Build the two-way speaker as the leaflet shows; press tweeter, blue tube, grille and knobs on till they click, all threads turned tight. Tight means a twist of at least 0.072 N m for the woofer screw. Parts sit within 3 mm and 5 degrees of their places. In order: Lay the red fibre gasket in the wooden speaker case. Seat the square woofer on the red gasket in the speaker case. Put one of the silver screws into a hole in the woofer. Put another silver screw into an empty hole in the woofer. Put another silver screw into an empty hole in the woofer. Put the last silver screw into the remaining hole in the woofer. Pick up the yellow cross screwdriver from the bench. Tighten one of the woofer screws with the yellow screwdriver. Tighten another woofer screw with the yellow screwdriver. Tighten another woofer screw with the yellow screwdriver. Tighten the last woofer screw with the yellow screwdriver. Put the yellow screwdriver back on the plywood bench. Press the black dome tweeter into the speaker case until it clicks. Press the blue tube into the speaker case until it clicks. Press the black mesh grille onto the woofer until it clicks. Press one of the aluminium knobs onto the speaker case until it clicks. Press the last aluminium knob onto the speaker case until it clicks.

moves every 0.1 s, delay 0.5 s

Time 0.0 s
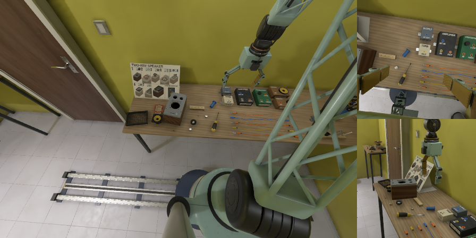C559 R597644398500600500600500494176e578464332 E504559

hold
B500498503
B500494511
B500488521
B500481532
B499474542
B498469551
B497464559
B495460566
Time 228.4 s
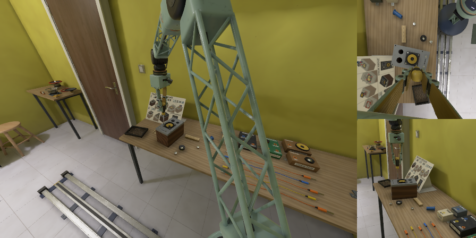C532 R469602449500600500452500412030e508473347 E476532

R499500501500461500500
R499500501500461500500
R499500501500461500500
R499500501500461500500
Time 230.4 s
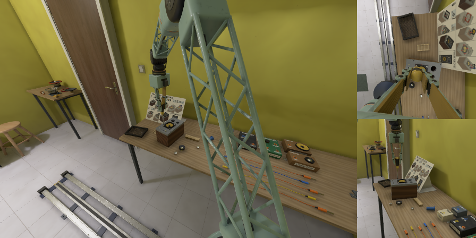C532 R467602450500600500555500583030e507474348 E476532

R500500499500461500500
R501499499500462500500
R500500499500475500500
R500502499500490500500
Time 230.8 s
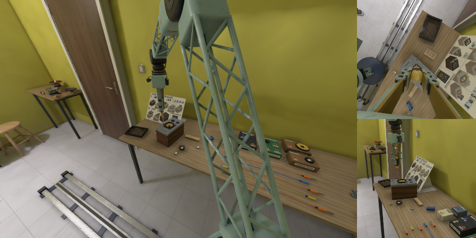C532 R467602450500600500497500600030e507474348 E476532

R500504500
R500506500500501500500
R500504500500514500500
R500503501500530500500
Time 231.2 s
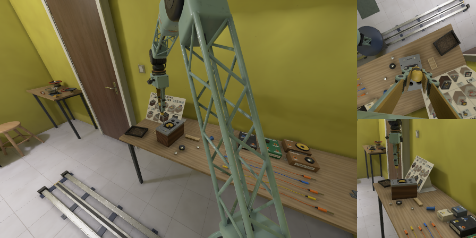C532 R467602449500600500441500581030e507474347 E476532

R499503502499538500500
R499503502499540500500
R500503501500540500500
R500503500500540500500
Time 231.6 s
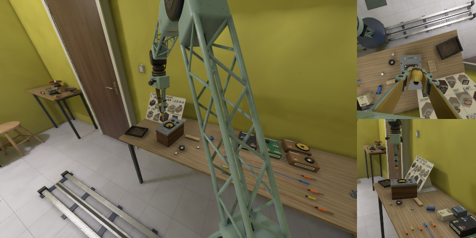C532 R467603449500600500434500575030e507474347 E476532

R500503501500540500500
R500503502500540500500
R501503501500540501500
R502503501500540501500
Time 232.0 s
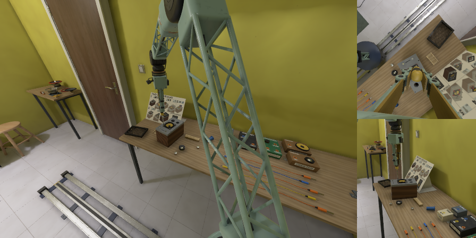C532 R467603450500600499481501598030e506475348 E476532

R501503501500540500500
R501503501500540500500
R501503500500540500500
R502503500500540501500
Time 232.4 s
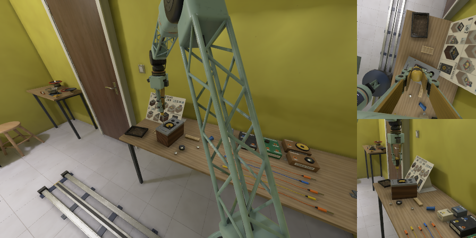C532 R467603450501600500541500591030e506475349 E476532

R501503500500540500500
R501503500500540500500
R501503500500540500500
R502503500500541501500
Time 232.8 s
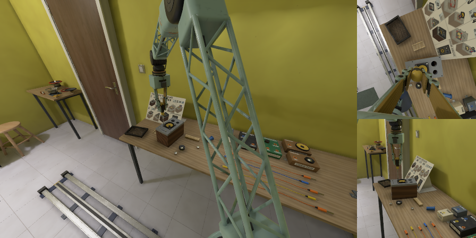C532 R467603451501600500586500552030e507475349 E476532

R502503499500540501500
R501503499500540500500
R501503499500540500500
R501503499500540500500
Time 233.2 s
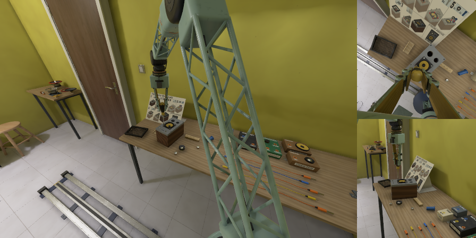C532 R468603451501600500600499493030e507475349 E476532

R501503499500540501500
R501503499500540500500
R500503499500540500500
R500503499500540500500
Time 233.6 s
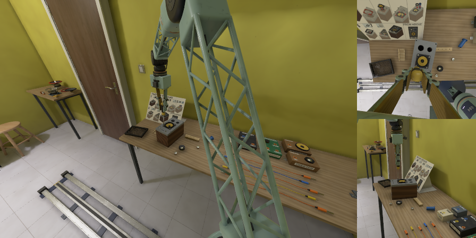C532 R468603451500600500577500437030e507475349 E476532

R500503499500540500500
R500503499500540500500
R500503499500540500500
R500503499500540500500
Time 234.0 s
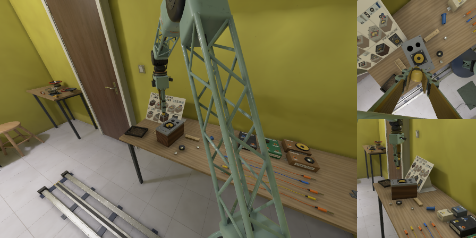C532 R469603450500600500527500404030e507474348 E476532

R499503499500540500500
R499503499500530500500
hold
R500503500500503500500
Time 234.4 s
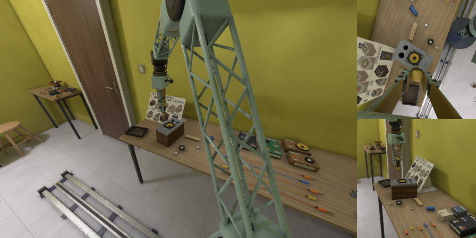C532 R469603449500600500467500406030e507474348 E476532

hold
hold
R501500501
R501497500
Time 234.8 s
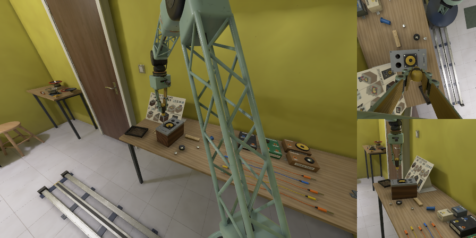C532 R468603449500600500423500436030e507474347 E476532

R500495500
R500496500500500500500
R500499501500489500500
R501500501500473500500
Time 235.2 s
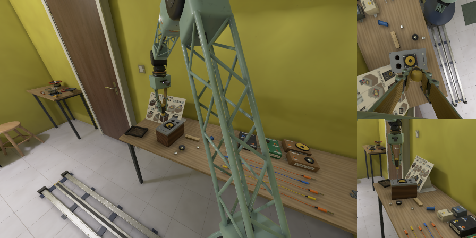C532 R468604449500600500421500438030e507474347 E476532

R501500501500463500500
R501500501500461500500
R501500501500462500500
R500499502500462500500
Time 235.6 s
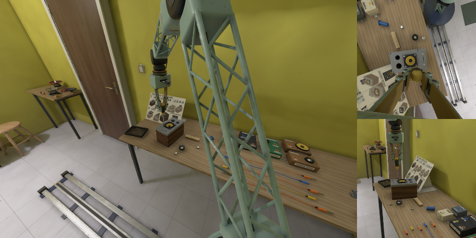C532 R468602449500600500421500438030e508473347 E476532

R500500502500461500500
R500500501500461500500
R500500501500461500500
R500499501500461500500
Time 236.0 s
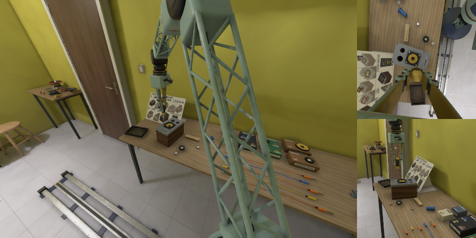C532 R469602449500600500461500408030e508473347 E476532

R499500502500461500500
R499500501500461500500
R499500501500461500500
R499500501500460500500
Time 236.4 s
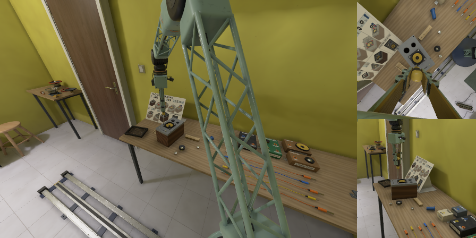C532 R469602450500600500520500402030e508474347 E476532

R499500501500461500500
R499500500500461500500
R499499500500461500500
R498499500500461500500
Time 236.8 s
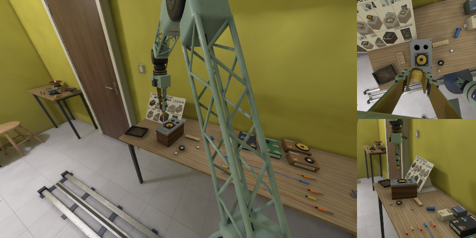C532 R468602450500600500573500431030e507474348 E476532

R498500500500461500500
R498500500500461500500
R499500499500461500500
R499499499500461500500
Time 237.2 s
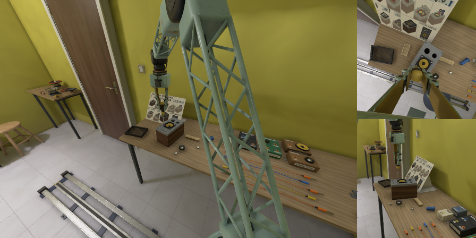C532 R468602451500600500599500486030e507475348 E476532

R499499499500461501500
R499500499500461501500
R499500499500461500500
R499500498501461500500
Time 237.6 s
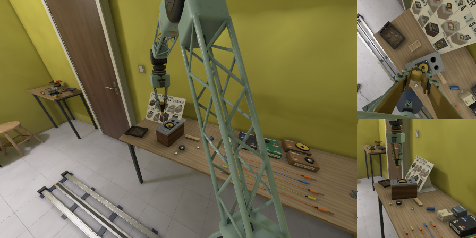C532 R467602451500600499589500545030e507475349 E476532

R500500498500460500500
R500499498500461500500
R500500499500461500500
R501500498500461500500
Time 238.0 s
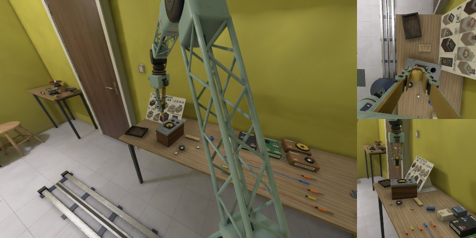C532 R467602450500600499547501588030e507475348 E476532

R501500499500461500500
R500500499500469500500
R500501500500484500500
R500503500
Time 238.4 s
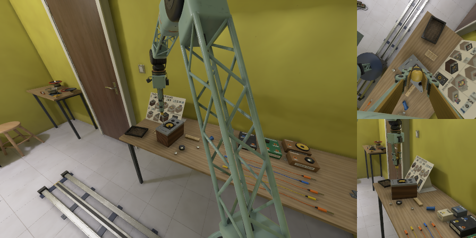C532 R467602450500600500488500599030e507474347 E476532

R500505500
R500505500500500500500
R500503500
hold
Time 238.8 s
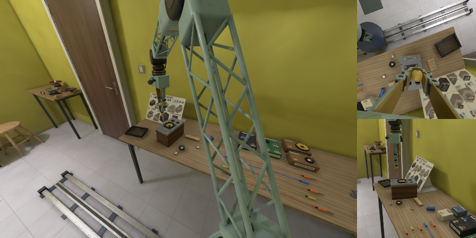C532 R467602449500600500437500578030e507474347 E476532

hold
R500503500500516500500
R500504501500532500500
R499504501500536500500
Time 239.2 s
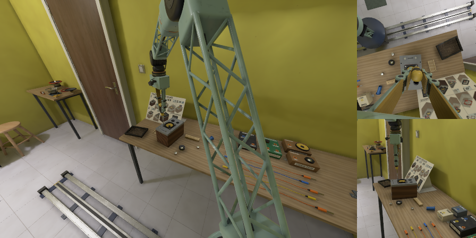C532 R467604449500600500434500575030e507474347 E476532

R499504502499537500500
R500504502499537500500
R500504501500537500500
R500504500500537500500
R500504501500537500500
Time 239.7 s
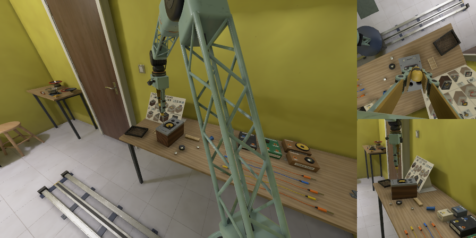C532 R467604449500600500453500588030e507474348 E476532

R501504502499537500500
R501504501500537500500
R501504500500537500500
R501504500500537500500
